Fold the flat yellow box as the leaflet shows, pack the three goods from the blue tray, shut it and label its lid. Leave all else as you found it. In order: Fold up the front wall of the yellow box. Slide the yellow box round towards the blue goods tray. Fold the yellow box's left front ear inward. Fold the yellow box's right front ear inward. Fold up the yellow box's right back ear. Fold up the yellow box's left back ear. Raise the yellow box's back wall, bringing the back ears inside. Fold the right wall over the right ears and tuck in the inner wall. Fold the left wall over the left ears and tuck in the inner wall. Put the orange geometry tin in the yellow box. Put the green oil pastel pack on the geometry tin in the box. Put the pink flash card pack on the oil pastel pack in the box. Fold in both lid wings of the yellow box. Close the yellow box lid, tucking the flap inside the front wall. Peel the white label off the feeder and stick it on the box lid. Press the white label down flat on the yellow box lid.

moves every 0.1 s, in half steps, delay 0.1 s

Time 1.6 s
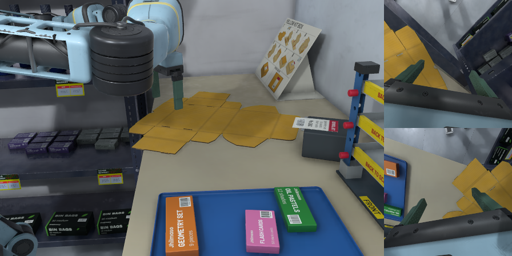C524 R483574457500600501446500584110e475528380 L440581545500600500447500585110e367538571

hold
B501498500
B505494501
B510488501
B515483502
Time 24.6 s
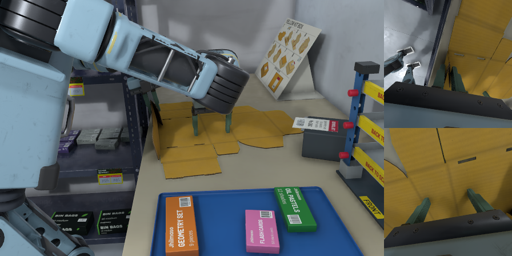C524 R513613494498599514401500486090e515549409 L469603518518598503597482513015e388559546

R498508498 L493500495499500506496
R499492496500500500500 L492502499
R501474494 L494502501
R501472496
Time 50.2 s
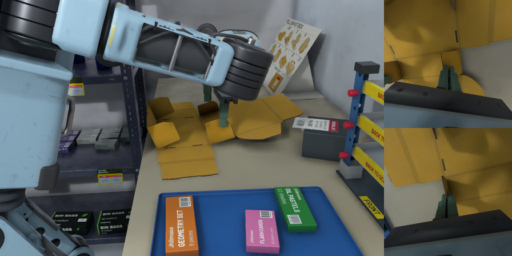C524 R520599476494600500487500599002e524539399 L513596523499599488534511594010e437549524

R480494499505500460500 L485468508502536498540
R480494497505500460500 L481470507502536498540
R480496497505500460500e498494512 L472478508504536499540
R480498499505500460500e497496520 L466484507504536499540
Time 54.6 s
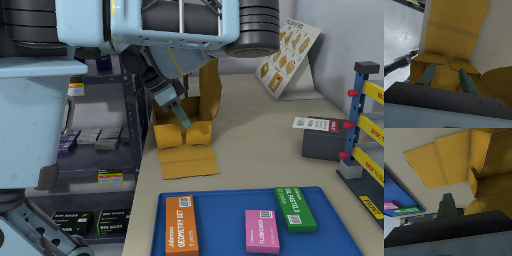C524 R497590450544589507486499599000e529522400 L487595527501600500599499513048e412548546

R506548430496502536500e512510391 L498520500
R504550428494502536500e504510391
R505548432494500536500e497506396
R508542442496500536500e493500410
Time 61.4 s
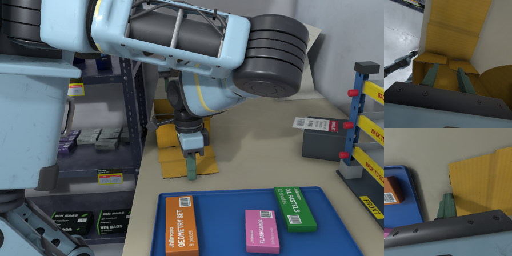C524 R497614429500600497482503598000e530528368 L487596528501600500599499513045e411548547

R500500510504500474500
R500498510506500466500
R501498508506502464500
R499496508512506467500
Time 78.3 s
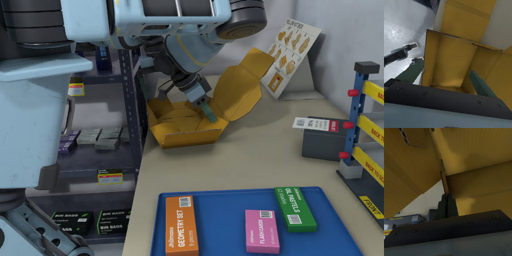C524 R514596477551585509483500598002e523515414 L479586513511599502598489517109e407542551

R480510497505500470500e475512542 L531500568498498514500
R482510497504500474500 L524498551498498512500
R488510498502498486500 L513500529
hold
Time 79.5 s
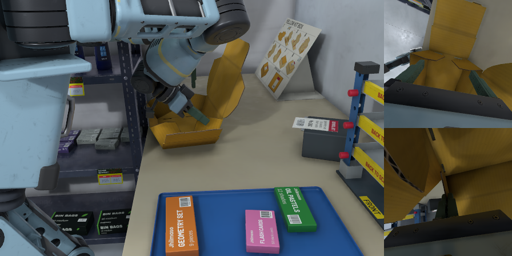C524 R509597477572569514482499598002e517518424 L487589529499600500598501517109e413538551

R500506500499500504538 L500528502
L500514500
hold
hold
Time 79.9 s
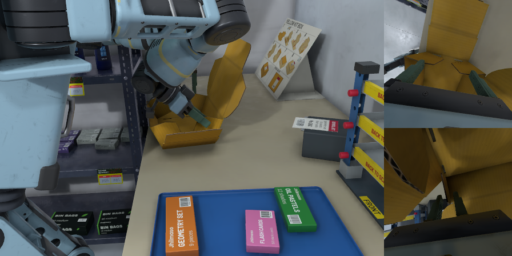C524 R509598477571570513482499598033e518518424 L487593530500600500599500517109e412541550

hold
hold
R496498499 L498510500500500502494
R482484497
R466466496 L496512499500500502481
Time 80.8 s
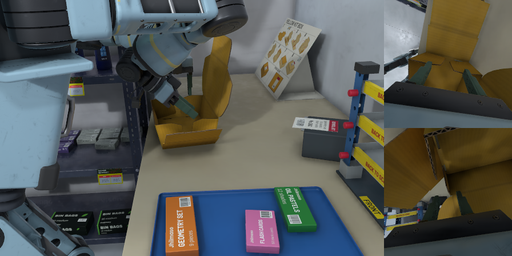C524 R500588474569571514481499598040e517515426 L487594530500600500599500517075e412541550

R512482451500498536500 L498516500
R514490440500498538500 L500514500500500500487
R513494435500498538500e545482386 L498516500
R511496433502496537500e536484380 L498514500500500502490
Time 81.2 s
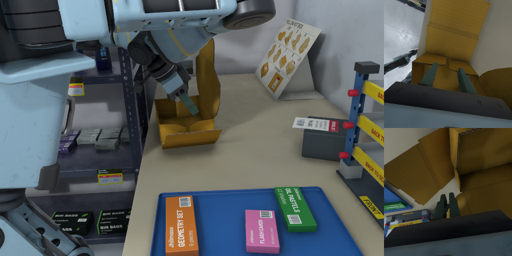C524 R502584463547587514481494598001e527510408 L487596530500600500599500517048e412542549

R511496433506494537500e528492367 L498518500e502500500
R511496433510494536500e516498357 L498516500e500498500
R509500433515494531500e502504352 L498518500
R507506436520494528500
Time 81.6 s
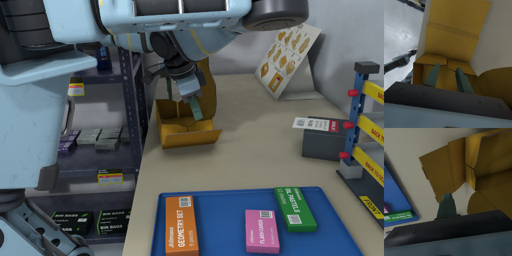C524 R504583448522595521480483596000e533507379 L487596530500600500599500517039e412541550

R504512442524494524500
R505516448529496523500
R503528458529496521500
R499538469529498519500 L498518500
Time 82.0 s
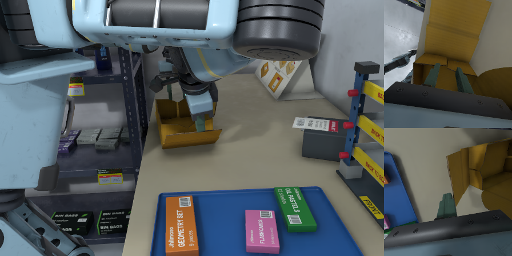C524 R504586436503592540481461590000e528511347 L487596530500600500599500517039e412541550

R494542487532498517500
R490540496530498515500
R494524501519498509500
hold
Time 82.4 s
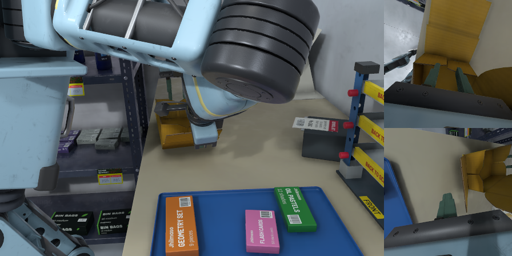C524 R502594433492581559486441579000e520517332 L487596530500600500599500517039e412541550

hold
hold
hold
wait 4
R496508534510500500500
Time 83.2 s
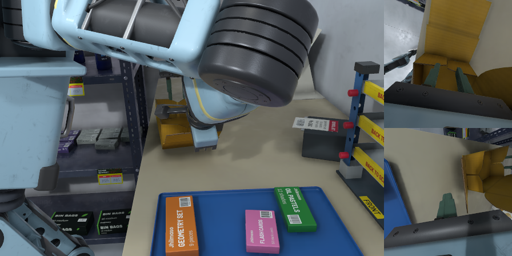C524 R502594433491580560486440578000e519518331 L487596530500600500599500517039e412541550

R490508561519500497500
R490486561517500495500e516520535
R494458550511500494520
R497454544507500493500
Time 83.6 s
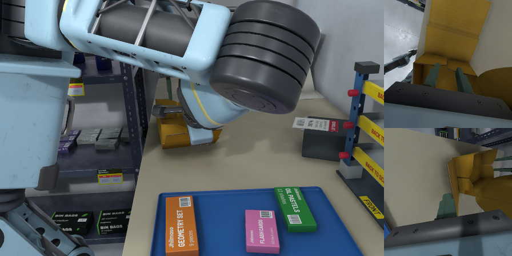C524 R500592444493573568484432572000e522522337 L487596530500600500599500517039e412541550

R497468544505500493540
R496478548503500492540
R496484550501500492540
R497492556501500492540
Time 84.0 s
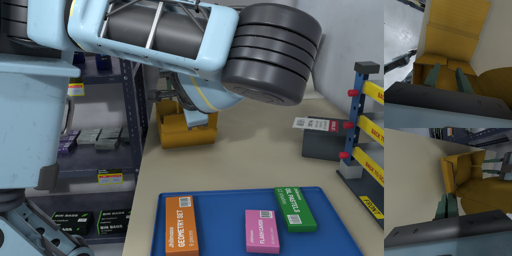C524 R499585453497571570480431569010e525523344 L487596530500600500599500517039e412541549

R496498562502500490540
R495502568501500492500e518520574
R493504566501500492500e514516571
R497502542
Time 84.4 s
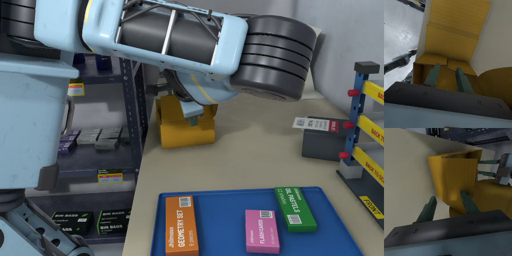C524 R497585467501571571476432569057e529527358 L487596530500600500599500517039e412541550

R500502514
hold
hold
hold
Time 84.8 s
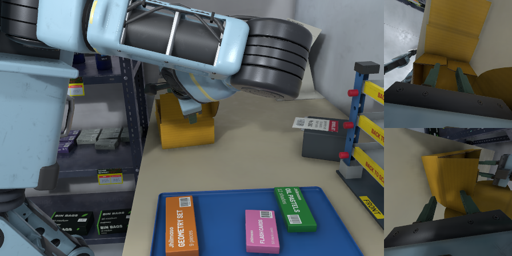C524 R497585470503570571474432568057e529528364 L487596530500600500599500517039e412541550

R503506517500498498500
R503510531
R502516537501500496500
R500522535
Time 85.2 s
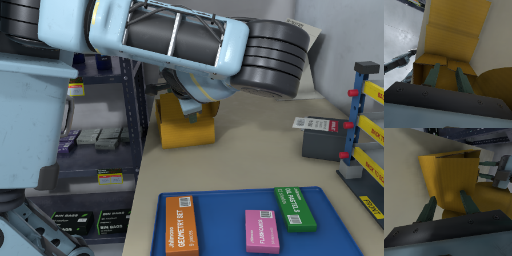C524 R497586474503570571473432568057e530529367 L488596530500600500598500517039e412541550

R500526526494502497500
R499528518488504496494
R498524510481506495500e504492549 L496520499
R500522502472506495500
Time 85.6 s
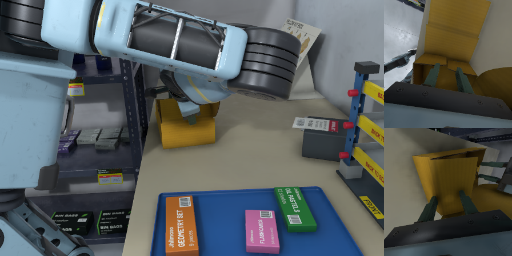C524 R496591479506573568472436571052e529533374 L488596530501600500598499517039e412541550

R498518502468506495500
R497516504468508495500
R497516504466508494500
R495516503464508494500e491476576
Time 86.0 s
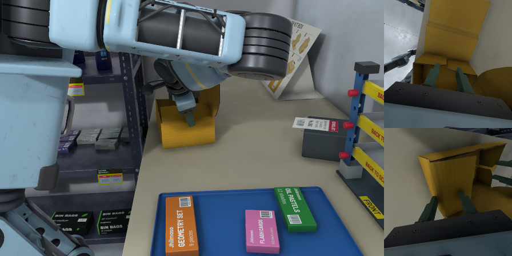C524 R496594479513585550474454585052e530528387 L488596530501600500598499517039e412541550

R495516503462510496500
R496516501462510496500
R498516502467508492500
R498518502471506491500
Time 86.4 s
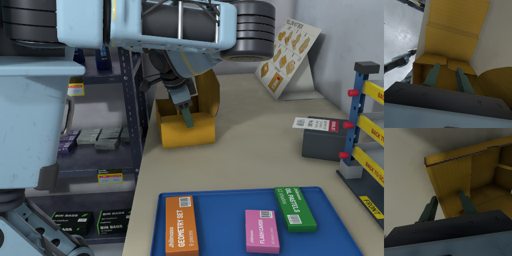C524 R495596479520595525479479595051e527524402 L488596530501600500598499517040e412541550

R500520502473506491500
R500522500475506492496 L496520499
R503534496484504489500e480506537
R505548493494502489488e486516522
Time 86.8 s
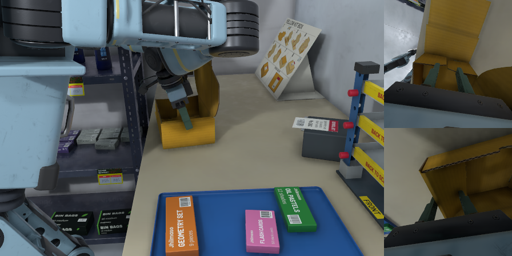C524 R495600479528596507482498598049e522524414 L488596530501600500598499517040e412541550

R507550493500500488500e490524509
R510546491502500486487e491524505
R508530487502500490500
R504522487501500494472
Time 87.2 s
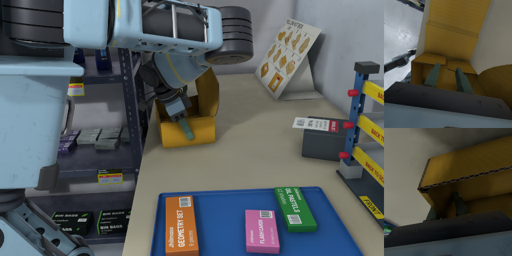C524 R497609477537593507482500598027e520528417 L488596530501600500598499517038e412541550

hold
R502504498
L494520499499502504500
R502504500
R502508498
R503514496
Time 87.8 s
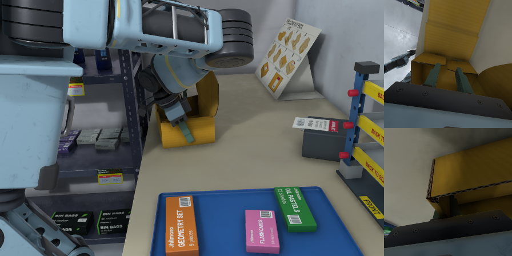C524 R497610476538592507482500598009e520529416 L488596530501600501599498517038e412541550

R503518496
R503520496
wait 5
R502522498500500500508
R502524500
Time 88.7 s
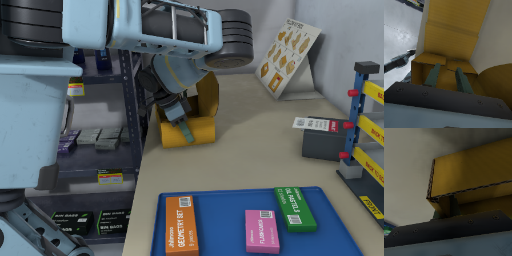C524 R497610476538592507482500598009e520529416 L488596530502600501599498517038e412541550

R502522502500500500508
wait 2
R502520502
R502524502
hold
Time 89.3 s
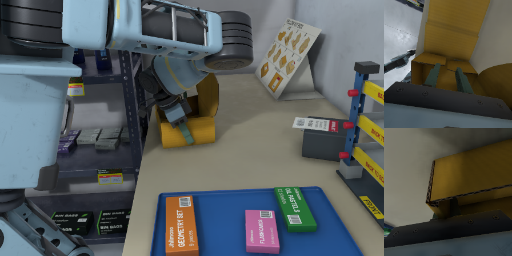C524 R497611476537592507482499598010e520530416 L488596530502600501599498517038e412541550

R504522503500502498510
R504522503500502498506
hold
hold
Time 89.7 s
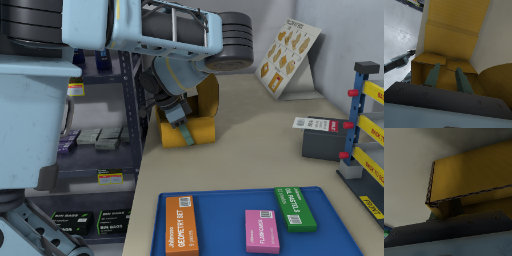C524 R496612476536593508482498598016e520531415 L488596530502600501599498517038e412541550

R506520501497502493508
R507520497491504492500
R508520491483506491512
R508522491479508490500
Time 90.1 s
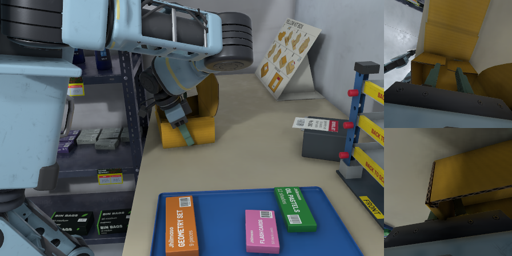C524 R496612475536593505483501599029e520531415 L488596530502600501599498517038e412541550

R506524491481510491500
R505524495487508492500
hold
hold
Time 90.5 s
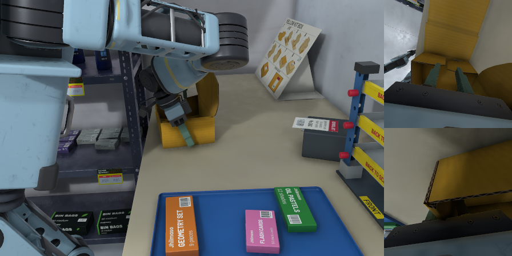C524 R497612474538593497486509599030e518531418 L488596530502600501599498517038e412541550

hold
hold
R506526501
hold
hold
R506526499
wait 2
R505512509503500494491e494498511
R505498517511498496494
R506498511503500492500
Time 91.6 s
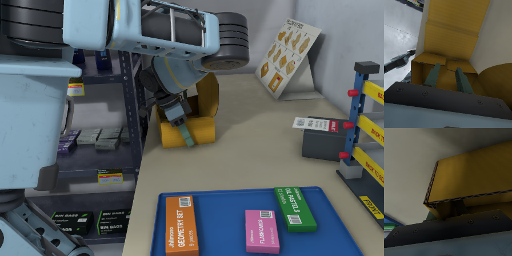C524 R497612474537593499485507599022e519530418 L488596530502600501599498517038e412541550

R506502501493504493477
R504504499
hold
hold
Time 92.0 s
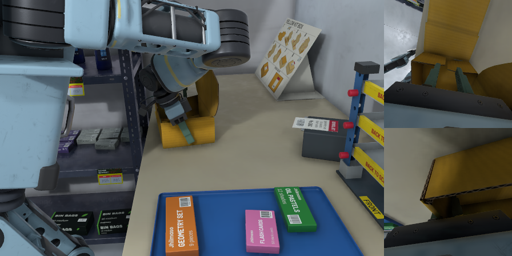C524 R497611475538592500485506599013e519529418 L488596530502600501599498517038e412541550

hold
R504506501496502497500
R504508501500500498500
R504510503502500498500
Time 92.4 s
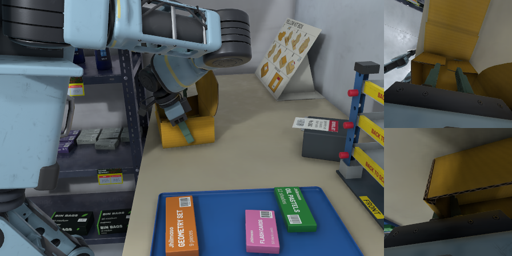C524 R497611476538592504483503599010e519529417 L488596530501600501599498517038e412541550

R504510501502498498500
hold
R504512501
hold
hold
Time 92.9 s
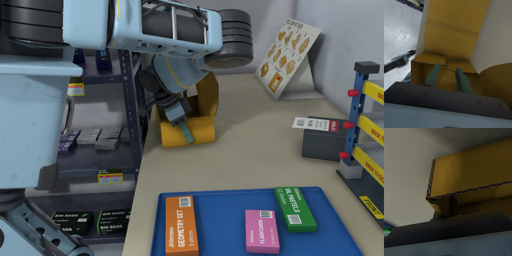C524 R497611476538592507482500598009e520529416 L488596530502600501599498517038e412541550

R504516501500500498508
R504520501
R504522501
R504526501
R504528501
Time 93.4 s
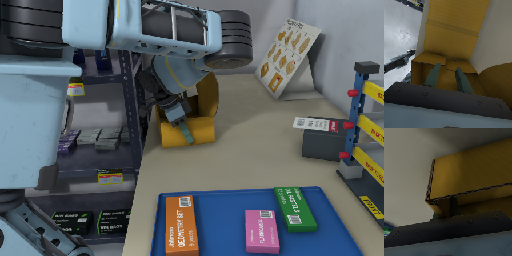C524 R497611476538592507482500598009e520530416 L488596530502600501599498517038e412541550

hold
R506526501
R506526501
hold
hold
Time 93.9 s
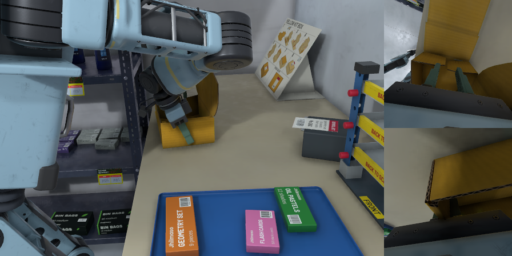C524 R497612476537593507482500598009e520530416 L488596530502600501599498517038e412541550

R506526499497502495505 L496516499
R507526497493504495510 L496514499
R507526495489504494505
R507524493487506494503
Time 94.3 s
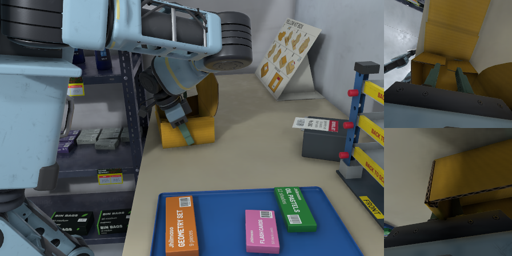C524 R497612476537593505483501599020e520530416 L488596530501600501599499517038e412541550

R508524491487508494500 L496514499
R508524491487508492505
R507526493487506492500
R507526493487506492500
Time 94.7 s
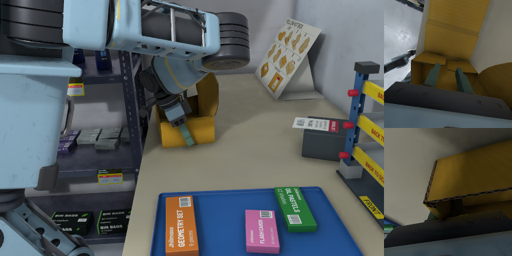C524 R497612475537593499485507599025e519531418 L488596530501600501599499517038e412541550

hold
hold
hold
R508514499496504489496e489502516
R510504502500502486500e493494515
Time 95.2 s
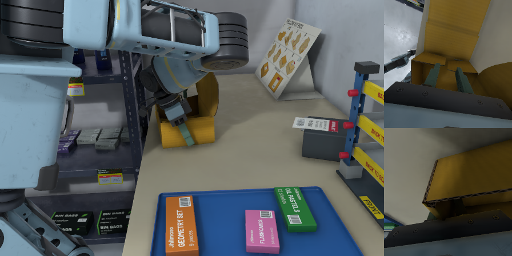C524 R497612474538593498485508599025e518531418 L488596529501600501599499517038e412541549

R512496504505500483493
R511494506507500481478
R508496503
R508500499 L496514501
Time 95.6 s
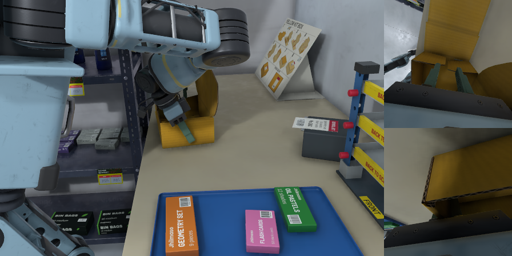C524 R498610476544590504484503599011e518529419 L488596529501600500599499516038e412541550

hold
R509502497497502491500
R510500502502500490500
R510498504506498489510
